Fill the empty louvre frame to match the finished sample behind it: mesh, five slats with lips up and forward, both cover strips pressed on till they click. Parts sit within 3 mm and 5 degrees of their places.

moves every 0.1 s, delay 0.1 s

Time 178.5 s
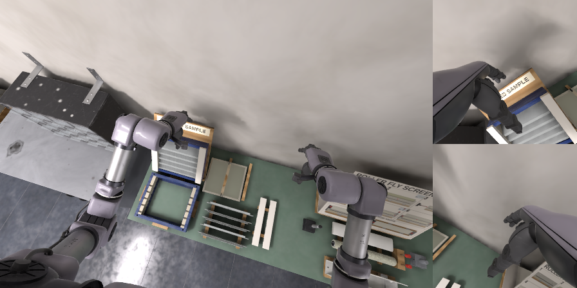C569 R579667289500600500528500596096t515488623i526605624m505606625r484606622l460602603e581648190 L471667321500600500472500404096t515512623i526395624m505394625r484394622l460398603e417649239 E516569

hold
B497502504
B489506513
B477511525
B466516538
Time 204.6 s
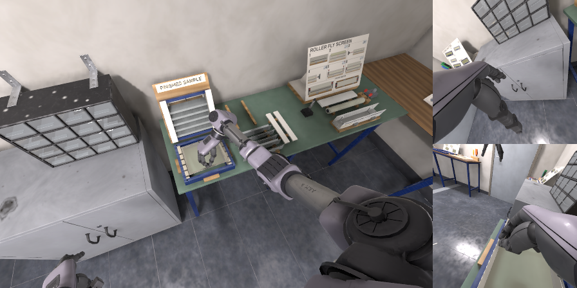C558 R492698346507592462408491463000t515541624i521554625m505553625r488543556l472540550e546635309 L406667244500600500574500433096t515512623i526395624m505394625r484394622l460398603e457649159 E452558

R500516502501500502500
R499516501502500502500
R499517500503500502500
R501517500504500501500
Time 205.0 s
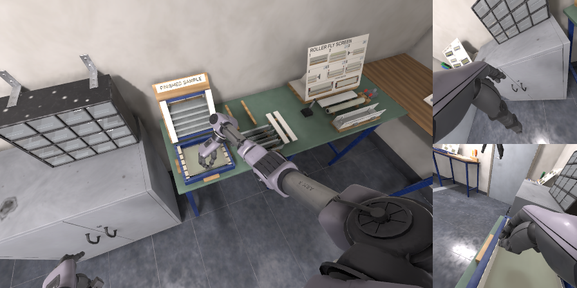C558 R491705347503593463408488463000t515541624i521554625m505553625r488543556l472540550e543633310 L406667244500600500574500433096t515512623i526395624m505394625r484394622l460398603e457649159 E452558

R500515500505500501500
R500515499506500502500
R501515498506500502500
R501512498505500502500
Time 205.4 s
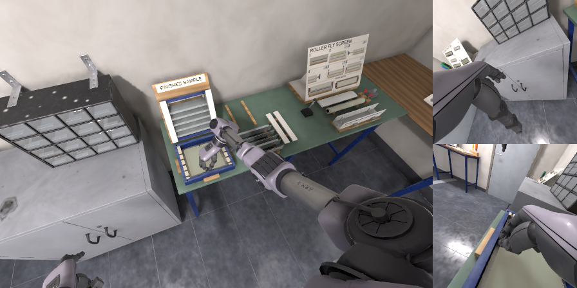C558 R491712347501595469408488462000t515541624i521554625m505553625r488543556l472540550e542633309 L406667244500600500574500433096t515512623i526395624m505394625r484394622l460398603e457649159 E452558

R501508499503500501500
R501505499t503522490i499487494m500488493
R500503499501500500500t503524488i499486493m500487492
hold
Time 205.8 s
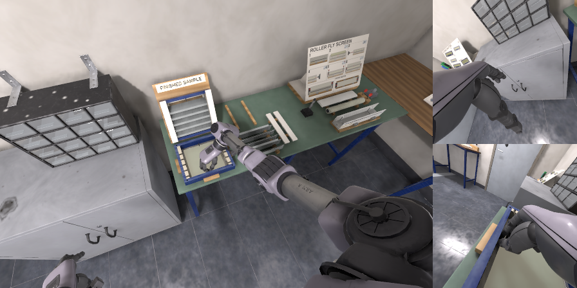C558 R492716347499596473408488462000t516541624i521554625m505553625r488543556l472540550e542635308 L406667244500600500574500433096t515512623i526395624m505394625r484394622l460398603e457649159 E452558

Rt503525488i499486494
R501501500
Rt502518493i499490496m500491495r500500499
Rt502519492i499489496m500490495
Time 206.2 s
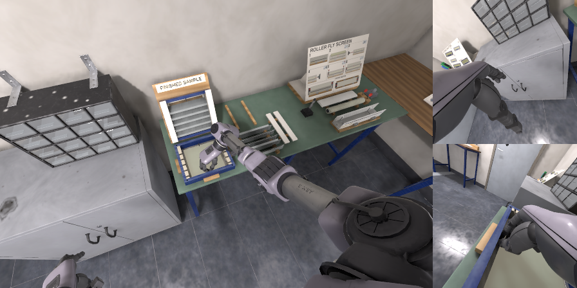C558 R491716347499597474408488462000t516541624i521554625m505552625r488543556l472540550e543635307 L406667244500600500574500433096t515512623i526395624m505394625r484394622l460398603e457649159 E452558

Rt502516494i499491497m500492496
Rt500506498i500497499m500497499r500500501
Rt500500499i500500499m500500499r500500501
Rt500500499i500501500m500501500
Rt500500499i500501500
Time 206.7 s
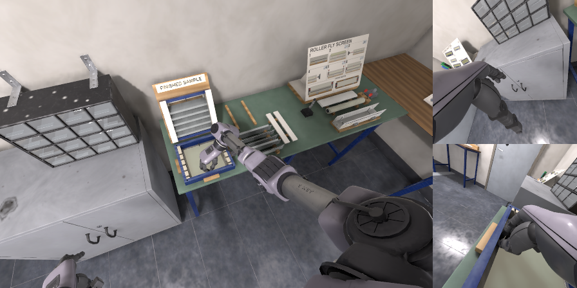C558 R492716347499597474408489462000t516539624i521554625m505554625r488543556l472540550e543635308 L406667244500600500574500433096t515512623i526395624m505394625r484394622l460398603e457649159 E452558

Rt500499500i500501500m500501500
Rt500498500i500503500m500503500
Rt500494501i501507500m500506500r500499503l500499503
Rt499494500i501509500m500506500r500498506l501498505
Rt499496500i501509500r500497507l501497506
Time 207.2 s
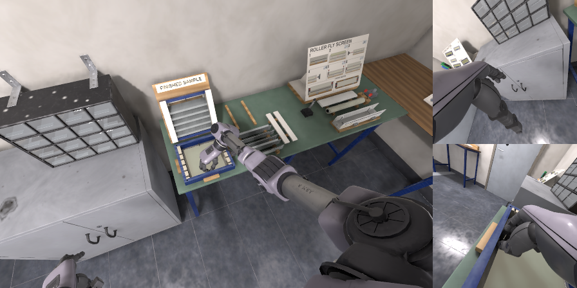C558 R492716347499597474408489462005t516536624i521556624m505557625r488542557l472540551e543635308 L406667244500600500574500433096t515512623i526395624m505394625r484394622l460398603e457649159 E452558

Ri501508501r500499505l500499505
R499498499r500500504l500500504
R499495499i500505502
R499490500r500500502
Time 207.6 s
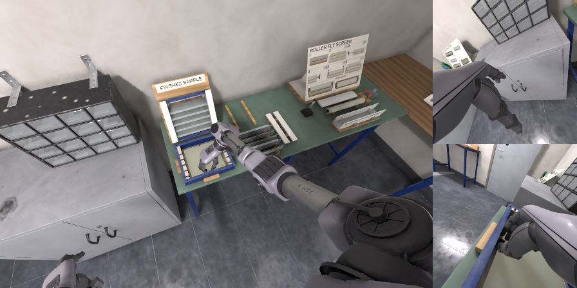C558 R492716347499597474408489462015t515533624i522564624m505561625r489540564l473538558e543635308 L406667244500600500574500433096t515512623i526395624m505394625r484394622l460398603e457649159 E452558

R500485501
R503479505500503500500i500500501
R507474510501506500500i500498500
R514473516502511500500i500496499
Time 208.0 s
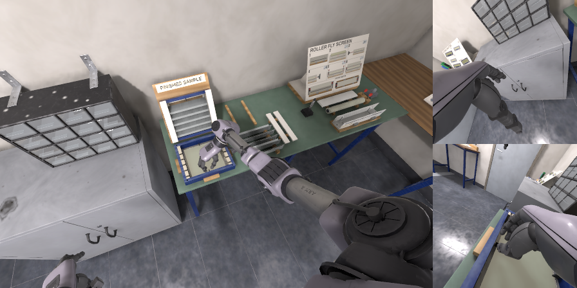C558 R492709348499597474408489464016t515532624i522567626m505561625r489540566l473538559e548637306 L406667243500600500574500433096t515512623i526395624m505394625r484394622l460398603e457649159 E452558

R521473521502517500500i500495499
R529475526503522499500
R534479530504526499500
R535485531504527499500
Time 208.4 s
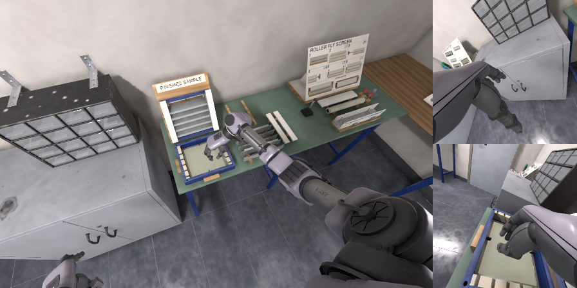C558 R501697357494598479401491486014t515532624i522562625m505561625r489540566l473538559e567639305 L406667244500600500574500433096t515512623i526395624m505394625r484394622l460398603e457649159 E452558

R536490532504529498500
R535498532504529498500
R536504532504528498500
R536507532503528497500
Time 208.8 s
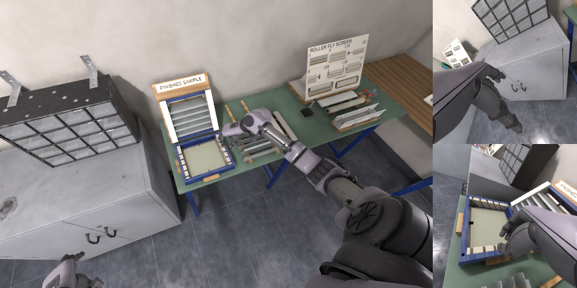C558 R516693371491599488404494528014t515532624i522561625m505561625r489540566l473538559e587634305 L406667244500600500574500433096t515512623i526395624m505394625r484394622l460398603e457649159 E452558

R536507533503529496500
R535508533503528496500
R535509532503527495500
R533508531502527495500
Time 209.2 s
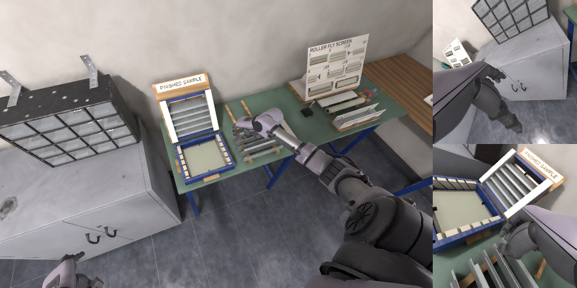C558 R531696386492600495424497565014t515532624i522561625m505561625r489540566l473538559e593632304 L406667244500600500574500433096t515512623i526395624m505394625r484394622l460398603e457649159 E452558

R531507530502526495500
R527506526502522496500
R523506521501518496500
R516505514501513497500
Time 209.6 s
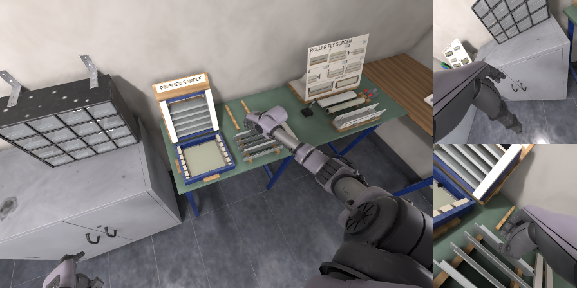C558 R545699399497600499452499588014t515532624i522561625m505561625r489540566l473538559e590633305 L406667244500600500574500433096t515512623i526395624m505394625r484394622l460398603e457649159 E452558

R509504508501508498500
R504502503
R501501501500501499500
hold
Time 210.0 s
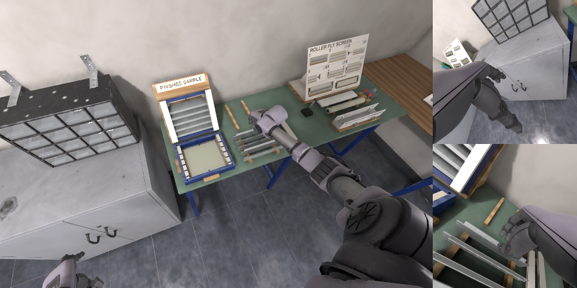C558 R550700403499600500464500593014t515532624i522561625m505561625r489540566l473538559e587633306 L406667244500600500574500433096t515512623i526395624m505394625r484394622l460398603e457649159 E452558

hold
hold
R501500500
R501500501
R501500501
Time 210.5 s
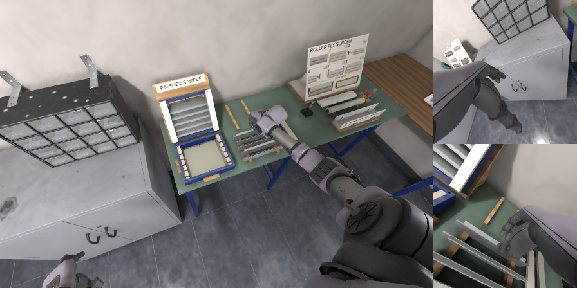C558 R550700403500600500465500594014t515532624i522561625m505561625r489540566l473538559e587633306 L406667244500600500574500433096t515512623i526395624m505394625r484394622l460398603e457649159 E452558

R501500501500501500500
hold
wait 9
R500500499
hold
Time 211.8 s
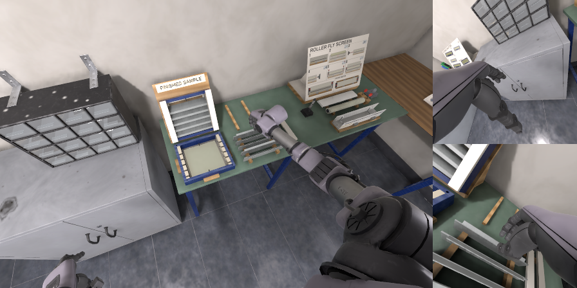C558 R550700403500600500465500594014t515532624i522561625m505561625r489540566l473538559e587633306 L406667244500600500574500433096t515512623i526395624m505394625r484394622l460398603e457649159 E452558

hold
hold
R500504501t500498500i500502500m500502500
R500509501
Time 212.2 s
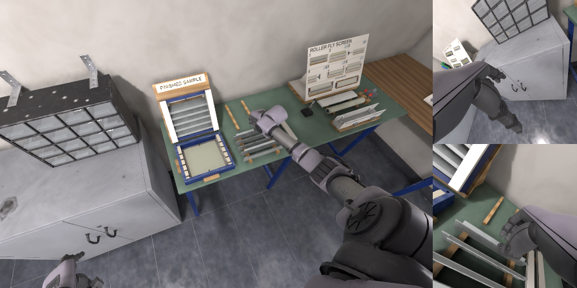C558 R550700403500600500465500594014t515532624i522561625m505561625r489540566l473538559e587633306 L406667244500600500574500433096t515512623i526395624m505394625r484394622l460398603e457649159 E452558

R499514501500499500500
R499517500
R500517499
R500513499
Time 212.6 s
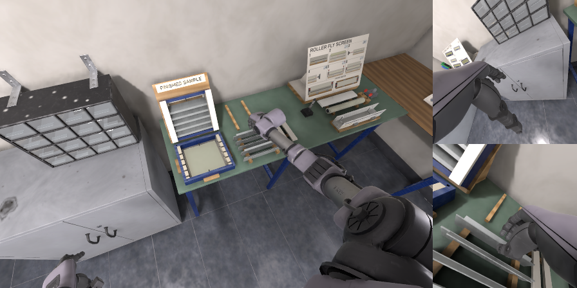C558 R550707403500600500464500593017t515530624i522563625m505563625r489540566l473538559e582635306 L406667244500600500574500433096t515512623i526395624m505394625r484394622l460398603e457649159 E452558

R501509499
R501505499
R501503499
hold
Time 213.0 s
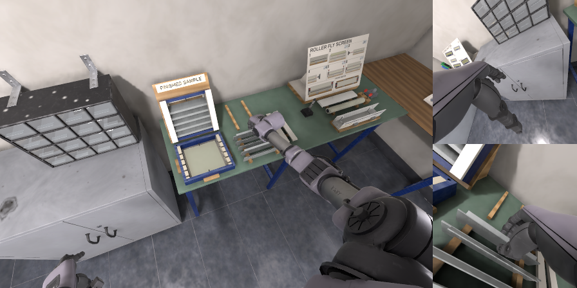C558 R550710403500600500464500593017t515530624i522563625m505563625r489540566l473538559e580636306 L406667244500600500574500433096t515512623i526395624m505394625r484394622l460398603e457649159 E452558

R500500500
hold
Rt500501500i500498500m500499500
Rt500504500i500495500m500496500
hold
Rt500504500i500495500m500496500
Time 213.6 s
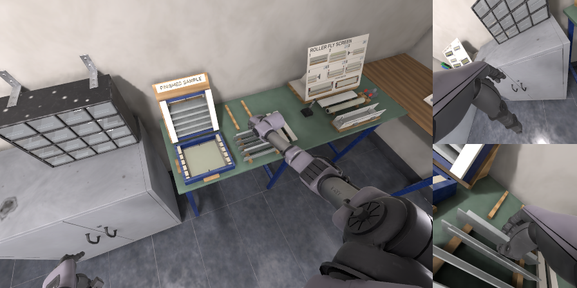C558 R550710403500600500465500594015t515531624i522561625m505562625r489540566l473538559e580636306 L406667244500600500574500433096t515512623i526395624m505394625r484394622l460398603e457649159 E452558

Rt500503500i500495500m500496500
Rt500503500i500495500m500496500
Rt500503500i499494499m500496500
Rt500503500i500495499m500495500
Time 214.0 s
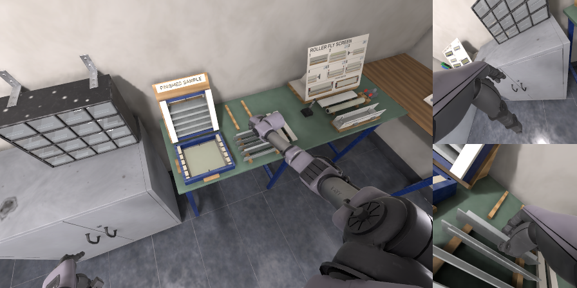C558 R550710403500600500465500594005t515536624i521555626m505556625r489540566l473538559e580636306 L406667244500600500574500433096t515512623i526395624m505394625r484394622l460398603e457649159 E452558

Rt500503500i500499500m500495500
Rt500500499i500499500m500500499
Rt501509497i500494498m500497498r500500499l500500499
Rt502518492i499489495m500493495r500500497l500500497
R500499500t503524490i499487494m500489494
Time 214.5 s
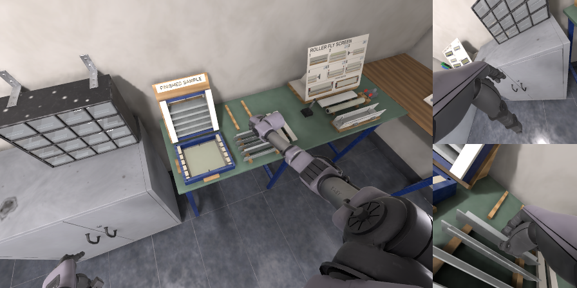C558 R550710403500600500465500594001t515538624i521553626m505554625r489540566l473538559e580636306 L406667244500600500574500433096t515512623i526395624m505394625r484394622l460398603e457649159 E452558

R500495500499499500500i499487494r500500497
R500490500t503521491r500500497l500500498
R500482500l500500498
R500474500499500499500r500500497l500500498
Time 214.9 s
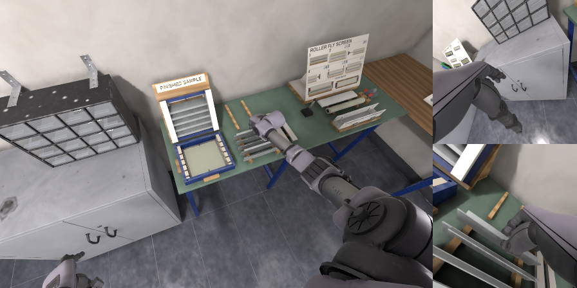C558 R550708403500600499464501593000t515540623i521552625m505552624r489540562l473538556e581635306 L406667244500600500574500433096t515512623i526395624m505394625r484394622l460398603e457649159 E452558

R500468500l500501498
R499466499498498500500r500501497l500501498
R497469496497493499500
R494476493497488498500m500491495r500501498l500501498
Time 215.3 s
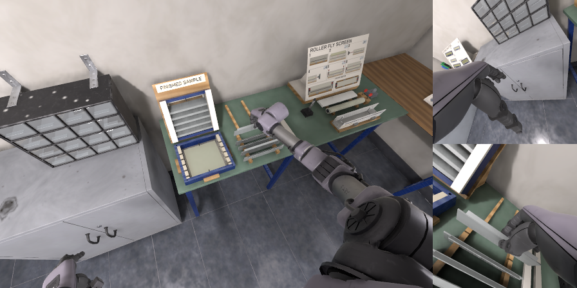C558 R550695402501600498463502593000t515540623i521552625m505552624r488541559l473539553e590631307 L406667244500600500574500433096t515512623i526395624m505394625r484394622l460398603e457649159 E452558

R490485488497482497500
R488492483496477497500r500501498
R487496481495473497500
R486498481495471496500
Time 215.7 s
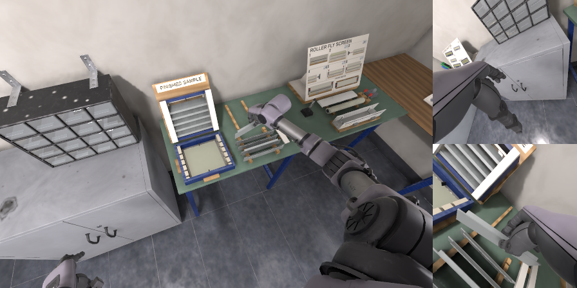C558 R546688397507600495441508580000t515540623i521552625m505552624r488542557l472540551e595627309 L406667243500600500574500433096t515512623i526395624m505394625r484394622l460398603e457649159 E452558

R484499481495471496500
R482500482496471495500
R480500484497470495500
R477500485497470494500
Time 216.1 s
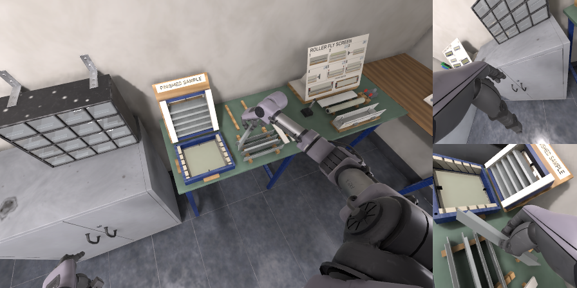C558 R540687389517598493414518547000t515540623i521552625m505552624r488542555l472540551e591627311 L406667244500600500574500433096t515512623i526395624m505394625r484394622l460398603e457649159 E452558

R475500488498471493500
R473500489499471493500
R473500489499471493500
R474500489500471493500
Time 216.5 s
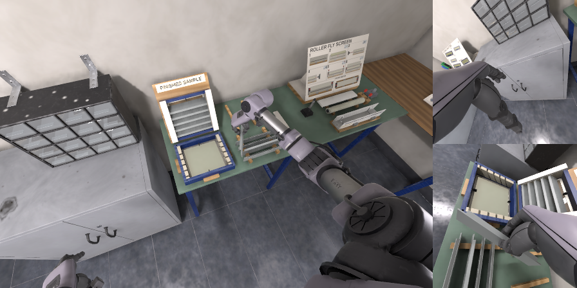C558 R530687383527596501404527505000t515540623i521552625m505552624r488542555l472540551e576631313 L406667244500600500574500433096t515512623i526395624m505394625r484394622l460398603e457649159 E452558

R474500489501472493500
R474500489501472493500
R474500488502471493500
R474500488504471493500
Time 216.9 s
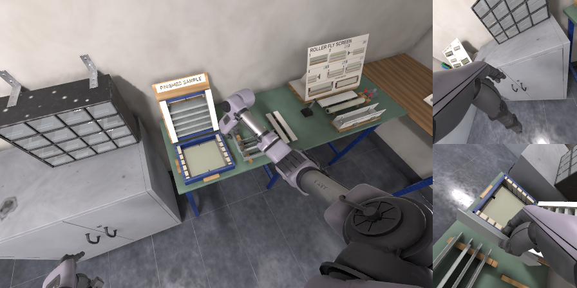C558 R519687379534593516414537465000t515540623i521552625m505552624r488542555l472540551e559634312 L406667244500600500574500433096t515512623i526395624m505394625r484394622l460398603e457649159 E452558

R475501488505472494500
R476501488505472495500
R476501489505471495500
R476502489505471495500
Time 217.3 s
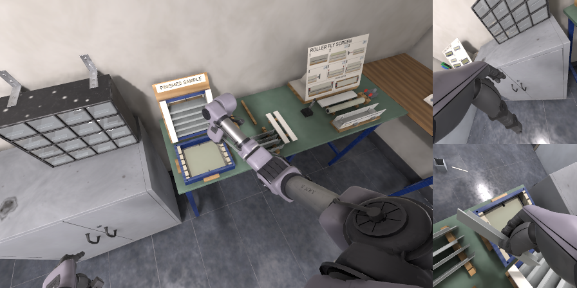C558 R508687374530588536440547435000t515540623i521552625m505552624r488542555l472540551e545636306 L406667244500600500574500433096t515512623i526395624m505394625r484394622l460398603e457649159 E452558

R477504490506472496500
R478506491506471497500
R479508491507471497500
R481510492507472498500
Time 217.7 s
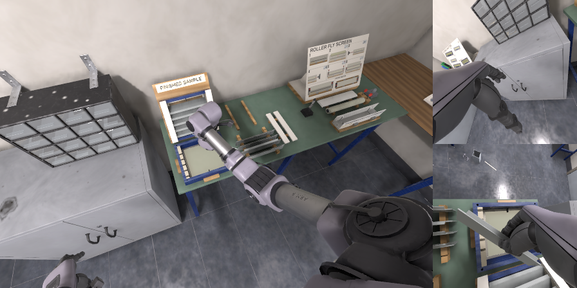C558 R497689371515583554476556421000t515540623i521552625m505552624r488542555l472540551e535639299 L406667244500600500574500433096t515512623i526395624m505394625r484394622l460398603e457649159 E452558

R482512492507473498500
R483514493507474498500
R485513493506479498500
R488512494505483498500
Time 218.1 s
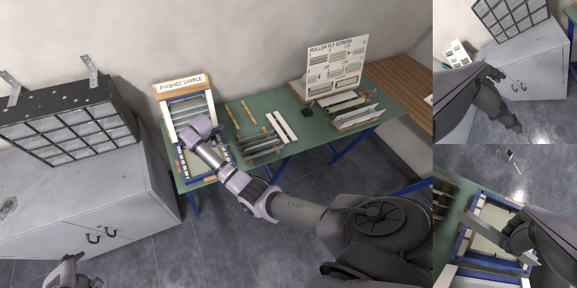C558 R488694368492576564511564424000t515540623i521552625m505552624r488542555l472540551e531642291 L406667243500600500574500433096t515512623i526395624m505394625r484394622l460398603e457649159 E452558

R493509496504488498500
R496506497502493499500
R498503499501497500500
hold
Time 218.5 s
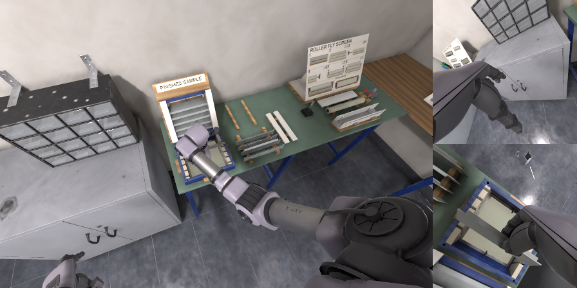C558 R484698366482573566526568432000t515540623i521552625m505552624r488542555l472540551e529643287 L406667244500600500574500433096t515512623i526395624m505394625r484394622l460398603e457649159 E452558

hold
hold
Ri499486494m500492496r500501500l500501500
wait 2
R500502501
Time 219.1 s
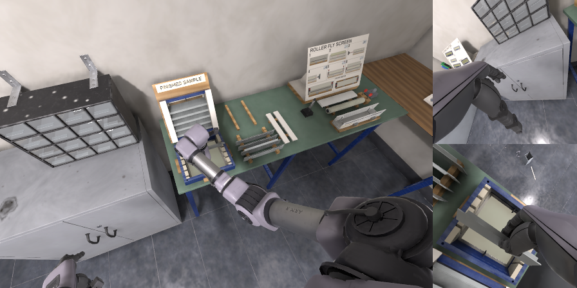C558 R484698366481573566527568432000t515540623i521552625m505552624r488543555l472540551e529643286 L406667244500600500574500433096t515512623i526395624m505394625r484394622l460398603e457649159 E452558

R499504503500500499500
R498506505
R498507506499500499500
R499507505
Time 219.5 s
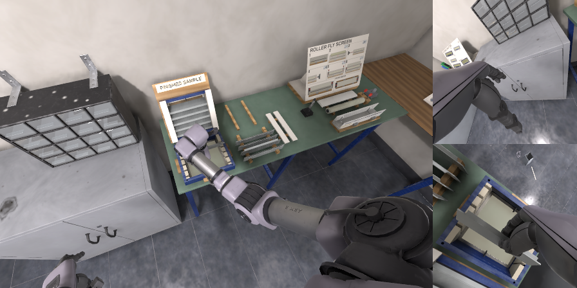C558 R484700367482573566527568432000t515540623i521552625m505552624r488543555l472541551e528642288 L406667244500600500574500433096t515512623i526395624m505394625r484394622l460398603e457649159 E452558

R498506505
R498506504
R498505504
R498504504500499501500
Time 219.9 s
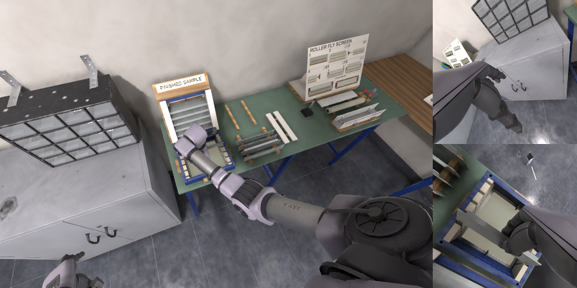C558 R483703369482574565528567431000t515540623i521552625m505552624r488543555l472541551e526640290 L406667244500600500574500433096t515512623i526395624m505394625r484394622l460398603e457649159 E452558

R498505504499498502500
R500506505499498502500
R499507506499498502500
R498509508
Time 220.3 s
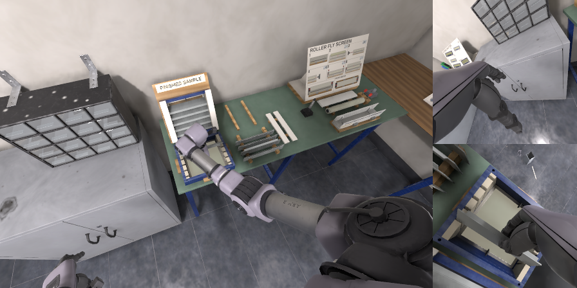C558 R482705371479574564528567431000t515540623i521552625m505552624r488543555l472541551e526638292 L406667244500600500574500433096t515512623i526395624m505394625r484394622l460398603e457649159 E452558

R498510509500499501500
R498509507
R499506504
hold
